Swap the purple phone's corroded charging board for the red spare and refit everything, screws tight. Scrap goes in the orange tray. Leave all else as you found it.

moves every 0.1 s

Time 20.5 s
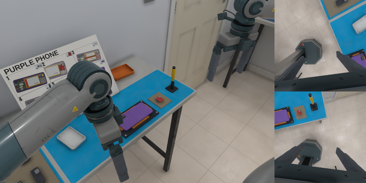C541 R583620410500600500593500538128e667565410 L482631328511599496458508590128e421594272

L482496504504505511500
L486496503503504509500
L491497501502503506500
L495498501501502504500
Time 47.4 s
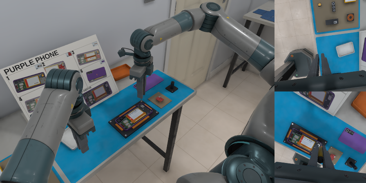C541 R503656421500600500552500585014e575583466 L455645345500600500430500571009e453600263

R502499500500572501500
R502499500500572501500
R502499500500572500500e500484493
R501499500500572500500
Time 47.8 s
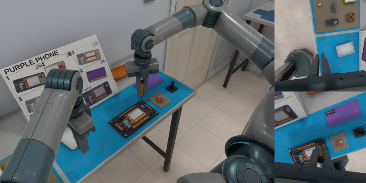C541 R503656421500600500599500514014e576577464 L455645345500600500430500571009e453600263

R501499500500572500500
R501499499500572500500e500482491
R502499500500572501500
R502499500500573501500
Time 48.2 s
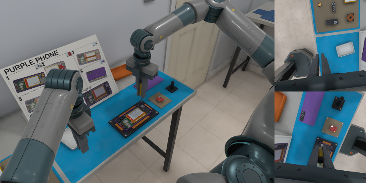C541 R503656421500600500575500433014e576570461 L455645345500600500430500571009e453600263

R502500500500573500500e499481488
R501499500499573500500
R501499500500572500500
R502499500500572500500e498477482
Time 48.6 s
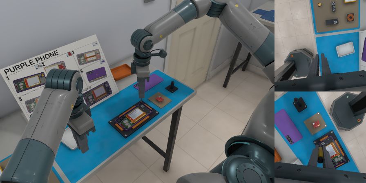C541 R503656421500600499496499400014e577563457 L455645345500600500430500571009e453600263

R502499500500572500500
R501499500500572500500
R501499500500572500500
R501499500500572500500
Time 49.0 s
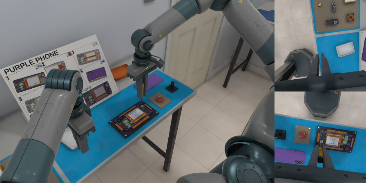C541 R503657421500600499421500439014e576554450 L455645345500600500430500571009e453600263

R501499500500573500500e494475470
R502499500500573500500
R501499500501572500500
R501499500500568500500
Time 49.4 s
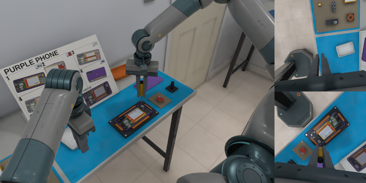C541 R503657421500600500403500523014e575545439 L455645345500600500430500571009e453600263

R501504500500548500500
R501508501500521500500
R502508500500483500500e497518520
R502507500500452500500e501529536
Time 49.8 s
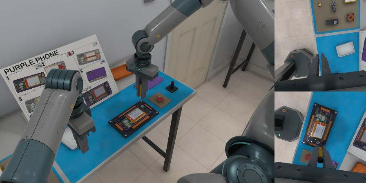C541 R503657421500600500416499555014e573543434 L455645344500600500430500571009e453600263

R502507500500433500500
R502507501499427499500
R502507501499425499500
R502507501499425500500
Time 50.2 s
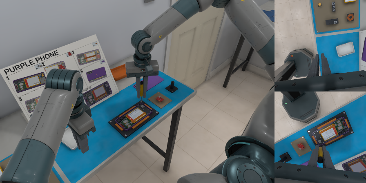C541 R503657421500600501403500476014e575552447 L455645345500600500430500571009e453600263

R502507501499425500500
R502507501499425500500e499531524
R502507500500424500500e498530520
R502507500500424500500e499529519
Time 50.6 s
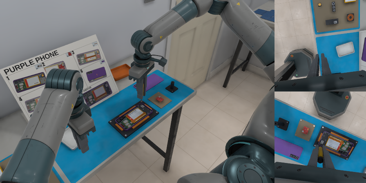C541 R503657421500600501458500409014e576561455 L455645345500600500430500571009e453600263

R502507501499424500500e498530518
R501507501499425499500e498530517
R501507501499425499500e498530515
R501507501499425500500e498528513
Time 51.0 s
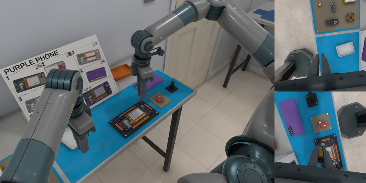C541 R503657421500600501545500411014e576569460 L455645345500600500430500571009e453600263

R501507501499426500500
R501507501499427500500
R501507500500428500500
R501507500500428500500e498523508
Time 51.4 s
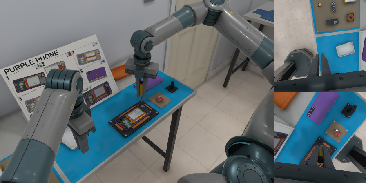C541 R503657421500600500597500477014e576576463 L455645345500600500430500571009e453600263

R501507500500428500500e498521507
R501507500499428500500e498521507
R501507500499428500500e498522507
R501507500499428500500e498521506
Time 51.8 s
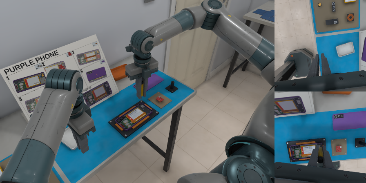C541 R503657421500600500581500558014e575581465 L455645345500600500430500571009e453600263

R501507500500429500500e498521505
R502507500500429500500e497520504
R502507500500441500500e498518504
R502507500499463500500e498514503
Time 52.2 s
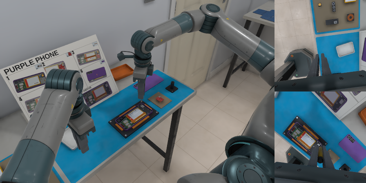C541 R503657421499600501513499599014e575586466 L455645345500600500430500571009e453600263

Re499509502
hold
hold
hold
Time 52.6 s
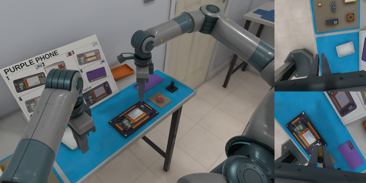C541 R503657421499600500500500600014e575586466 L455645345500600500430500571009e453600263

R501502500500500499500
R502497500499505499500
R502496501499525500500
R502496501500547501500
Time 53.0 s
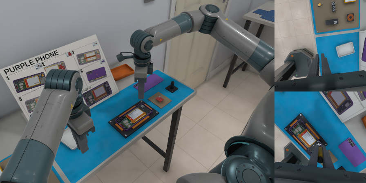C541 R503657421500600500516500599014e575586466 L455645345500600500430500571009e453600263

R502497501500562501500
R502498500500568500500e500486495
R501499500499570500500
R501498500500570500500
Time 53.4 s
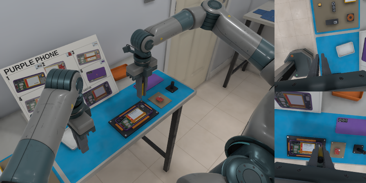C541 R503656421500600500583500556014e576581465 L455645345500600500430500571009e453600263

R501499500500570500500e500485494
R502499501500570500500
R502499500500571501500
R502499500500572501500e501483493
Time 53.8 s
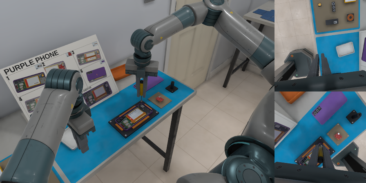C541 R503656421500600500597500474014e576576463 L455645345500600500430500571009e453600263

R501499500500573500500
R501499500499573500500
R501499500499573500500e499481489
R502499500500573501500
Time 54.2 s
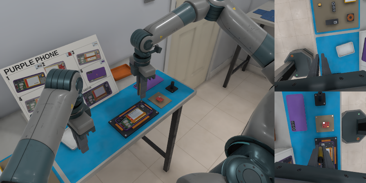C541 R503656421500600499541499409014e577569460 L455645345500600500430500571009e453600263

R502499500500574500500
R502499499500574500500
R501499499500574500500e497477481
R501499500500573500500
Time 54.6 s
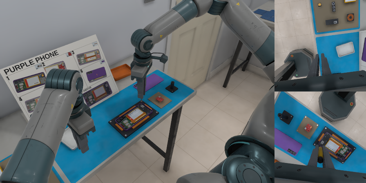C541 R503656421500600500454500411014e577561455 L455645345500600500430500571009e453600263

R501499500500573500500
R502499500500574500500
R502499500500574500500
R501499500500574500500e494476470
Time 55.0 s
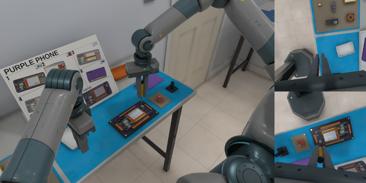C541 R503656421500600499402499480014e576552447 L455645345500600500430500571009e453600263

R501499500500573500500
R501499500500573500500
R501501500500558500500
R501505501500534500500
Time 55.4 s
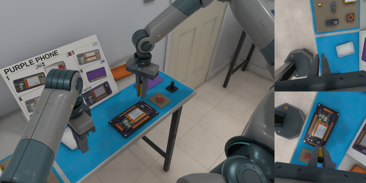C541 R503657421499600500417500556014e575544436 L455645345500600500430500571009e453600263

R501507501500498500500
R502505500500463500500e499523527
R502505500500439500500e501533539
R502505501500428500500
